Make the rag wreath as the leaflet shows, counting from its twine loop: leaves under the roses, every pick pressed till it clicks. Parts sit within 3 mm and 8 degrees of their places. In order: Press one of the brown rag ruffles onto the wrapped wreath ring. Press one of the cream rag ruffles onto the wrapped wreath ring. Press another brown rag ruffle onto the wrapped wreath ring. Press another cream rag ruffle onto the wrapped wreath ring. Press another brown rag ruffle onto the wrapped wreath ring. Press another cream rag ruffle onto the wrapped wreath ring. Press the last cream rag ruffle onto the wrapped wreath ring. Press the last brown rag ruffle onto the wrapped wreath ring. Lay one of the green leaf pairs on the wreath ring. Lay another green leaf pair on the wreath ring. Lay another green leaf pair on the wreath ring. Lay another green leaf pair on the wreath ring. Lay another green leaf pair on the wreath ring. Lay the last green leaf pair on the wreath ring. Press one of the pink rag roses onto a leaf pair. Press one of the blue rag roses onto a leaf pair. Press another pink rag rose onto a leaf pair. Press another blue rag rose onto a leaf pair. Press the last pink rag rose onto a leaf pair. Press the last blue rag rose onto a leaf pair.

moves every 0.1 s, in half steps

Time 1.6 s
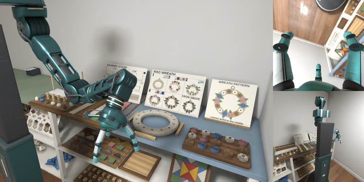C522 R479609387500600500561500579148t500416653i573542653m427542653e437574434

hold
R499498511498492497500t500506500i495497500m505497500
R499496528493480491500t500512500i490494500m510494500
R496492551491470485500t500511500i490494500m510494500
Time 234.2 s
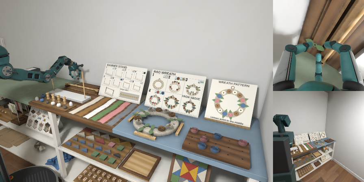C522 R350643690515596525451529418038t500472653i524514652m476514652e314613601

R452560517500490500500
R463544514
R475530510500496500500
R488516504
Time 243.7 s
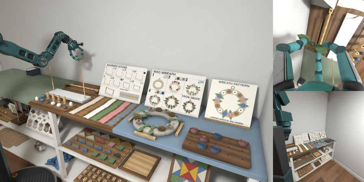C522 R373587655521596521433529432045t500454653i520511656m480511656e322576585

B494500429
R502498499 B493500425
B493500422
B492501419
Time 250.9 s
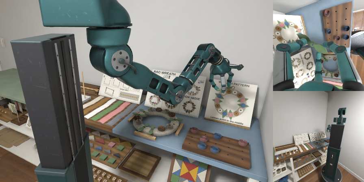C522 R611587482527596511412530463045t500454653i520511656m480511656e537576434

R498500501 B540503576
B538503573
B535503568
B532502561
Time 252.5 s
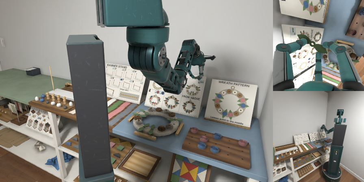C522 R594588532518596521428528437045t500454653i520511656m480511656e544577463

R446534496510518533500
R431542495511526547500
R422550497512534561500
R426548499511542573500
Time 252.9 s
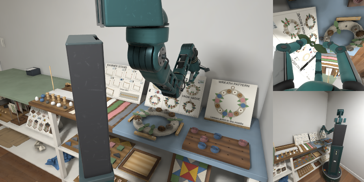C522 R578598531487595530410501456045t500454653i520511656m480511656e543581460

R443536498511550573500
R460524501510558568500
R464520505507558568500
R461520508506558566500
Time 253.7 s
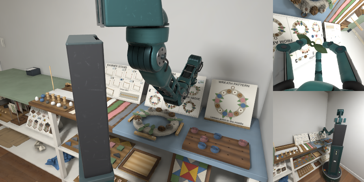C522 R564605535456558569441424528045t500454653i520511656m480511656e545587453

R509516508496556546500
R512518509493556543500
R515518506493556543500
R515520503493556543500
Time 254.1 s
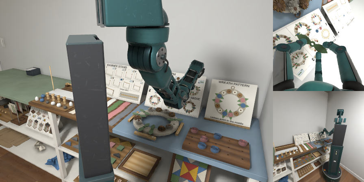C522 R567609537471549582486413547045t500454653i520511656m480511656e545590450

R523524500492556542500
R528528496486554541500
R528532494486554541500
R525532490488556540500
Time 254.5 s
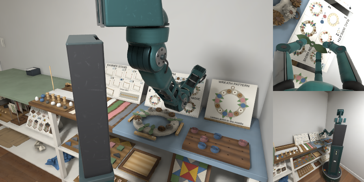C522 R573615536491550586533420550045t500454653i520511656m480511656e545591447

R523538484485556542500
R522540480479556544500
R519544475477556546500
R515548471477558546500
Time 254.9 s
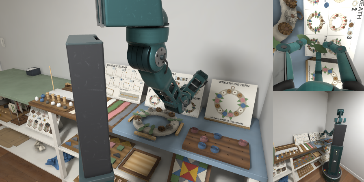C522 R578625531507563578575445537045t500454653i520511656m480511656e545593445

R509552463474558548500
R501552459468558550500
R494548456465558553500
R487544454462558552500
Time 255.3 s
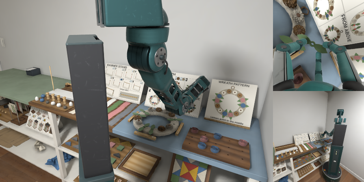C522 R578636522509583556599485506045t500454653i520511656m480511656e546594443

R477542447456554554500
R468540442453550557500
R461536439453546554500
R458532439457538546500
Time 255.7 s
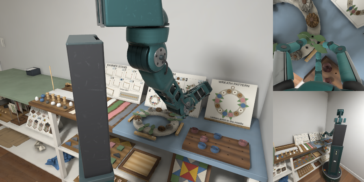C522 R570645509487596525593520469045t500454653i520511656m480511656e547593442

R462526448466528534500
R472518464477518523500
R485508481489510511500
R495502494
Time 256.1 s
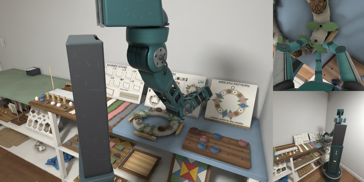C522 R564648502476596513585528455045t500454653i520511656m480511656e547595440

hold
hold
hold
R500504500495502494500
R497510500493504488500
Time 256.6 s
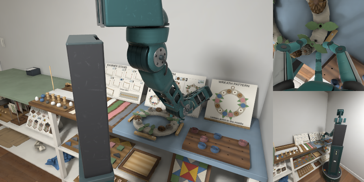C522 R565648501476596513585527454045t500454653i520511656m480511656e546596440

R496514501493504485500
R496514501495504486500
R498518501
R500522500
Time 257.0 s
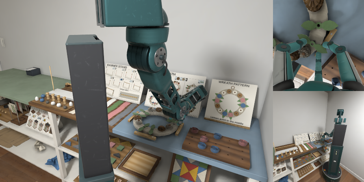C522 R564652502486599509585516451045t500454653i520511656m480511656e543598439

R502522499
R502520499
R500512500
R500504500
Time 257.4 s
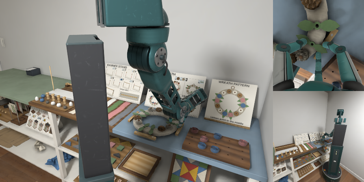C522 R564656501486599509585517451045t500454653i520511656m480511656e543597439

hold
hold
Ri502501500m498501500
Ri504502500m496502500
Ri504502500m496502500
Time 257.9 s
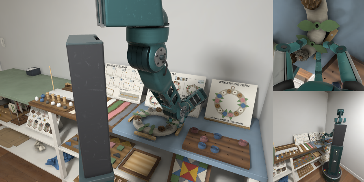C522 R564656501486599509585517451047t500454653i521512656m479512656e543597439

hold
Ri501501499m499501499
Ri502501499m498501499
hold
Ri501501499m499501499
Rm500500499
Ri500500499m500500499
Ri499500499m501500499
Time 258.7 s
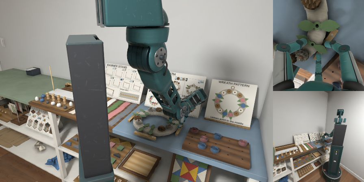C522 R564656501486599509585517451052t500454653i525514654m476514654e543597439

Ri499499499m501499499
R500496500t500503500i506503499m494503499
R500482500t500509500
R501466502500498497500t500501500i504502499m496502499
R515454506507490487500t500504499i494496497m506496497
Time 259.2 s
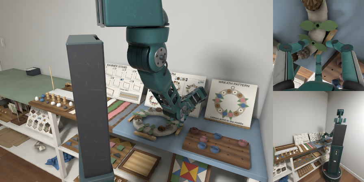C522 R565652502487599509586516451055t500459653i529517653m471517653e543598439

R532452516513478475500t500504500i501501500m499501500
R555464526520464457500
R573476535524452443500t500505500
R574478536524444436500
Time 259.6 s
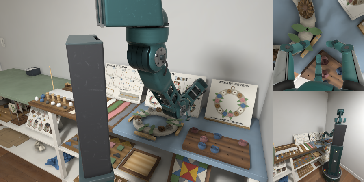C522 R574645506508598520596498471053t500463653i529517652m471517652e543597441

R568474536519440437500
R556472533513438442500
R545470529508436445500
R533474523501434449500
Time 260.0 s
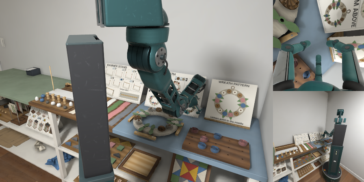C522 R589639514535584542589457511053t500465652i530517653m470517652e542596442

R523480517495432451500
R514486512490432455500
R508494507487432457500
R502500499481432462500
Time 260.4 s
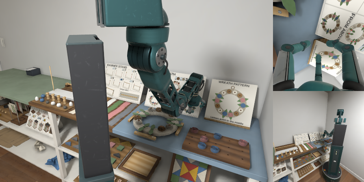C522 R594635518536572559547431555053t500465652i530517653m470517652e541596443

R498506491474432467500
R494514482466434473500
R490522470462434477500
R485526458457434480500
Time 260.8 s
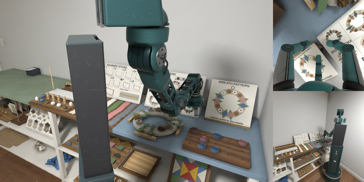C522 R593637515524578558503440580053t500465652i530517653m470517652e540596444

R485528451452434484500
R487526444449434489500
R490522442445436494500
R490520435446442499500
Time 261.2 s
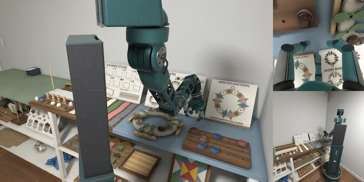C522 R589644501507595530451477584053t500465652i530517653m470517652e539596445

R490518432448450502500
R492514438460464503500
R494508454474476502500
R496504475487488503500
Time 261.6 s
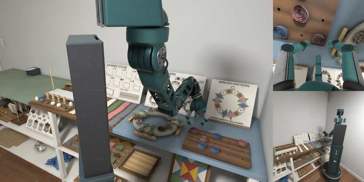C522 R587647487500600502428499570053t500465652i530517653m470517652e538597444

hold
hold
R501500502
hold
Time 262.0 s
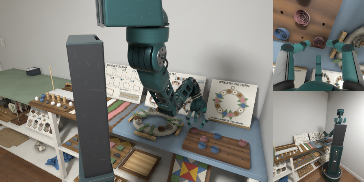C522 R587647486500600500427500569053t500465652i530517653m470517652e538597445

hold
R500516500
R497534500502500499500
R497542500
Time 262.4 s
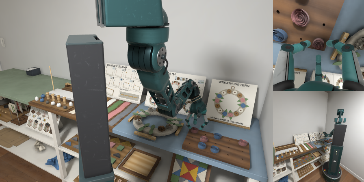C522 R587650486500600500427500569053t500465652i530517653m470517652e537597444

R500538500
R500524500
hold
hold
hold
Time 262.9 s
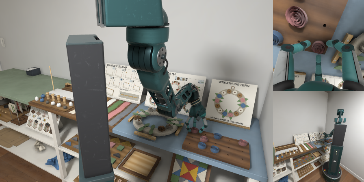C522 R587656487500600500427500569053t500465652i530517653m470517652e537598444

Rt500505500i495497500m505497500
R500502500t500510500i491495500m509495500
Rt500507498i490494497m510494497
R500502500t500501500i499499500m501499500
Rt500510497i487492495m512493495
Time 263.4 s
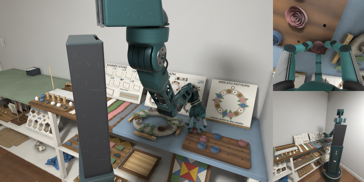C522 R587656487500600500427500569041t500471652i525514652m475514652e537598444

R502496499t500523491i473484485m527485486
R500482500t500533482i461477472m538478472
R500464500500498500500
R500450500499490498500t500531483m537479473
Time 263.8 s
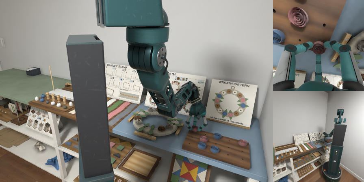C522 R587652487500600501427500568037t500473652i524514652m477513651e537598444

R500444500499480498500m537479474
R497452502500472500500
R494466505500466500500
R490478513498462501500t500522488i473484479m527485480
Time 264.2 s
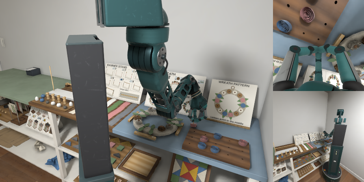C522 R586642487501600500415501553000t500492643i505503642m495503642e535599442

R483484521498462501500t500483509i516509510m484509510
R476490528500464500500t500483509
R482496522500478500500
R493500508500492500500t500495501
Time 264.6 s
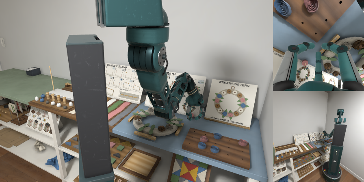C522 R582640492501600499405501531027t500477652i519511651m482511651e533600443

hold
R502500499
Rt500500501
Rt500499501
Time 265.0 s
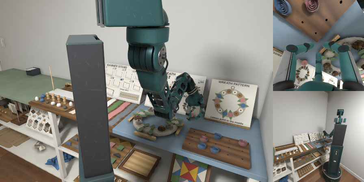C522 R582640492500600500405501530031t500476652i521512652m479512652e533600443

hold
hold
hold
R513500497506506498500
R529500498511512494500
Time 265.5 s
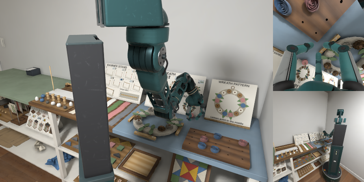C522 R583640492501600501405501532032t500476652i521512652m479512652e533600442

R543500497517520492500
R552500495521524494500
R556500494524526494500
R558500496525526493500
